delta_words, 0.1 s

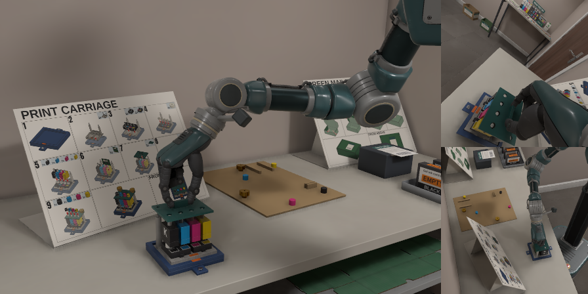R -75 331 830, 0 100 -2, -89 -1 -46, 13, tips 15 27 124, 17 66 125, 7 44 65, -9 38 58, -21 39 52. Base. Camera 445, 0 26 97, 100 -1 0

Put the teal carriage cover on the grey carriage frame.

R right 1 down 4 near 1 close 13t502520493i502480493m500500500r500500500l500500500 B500500500
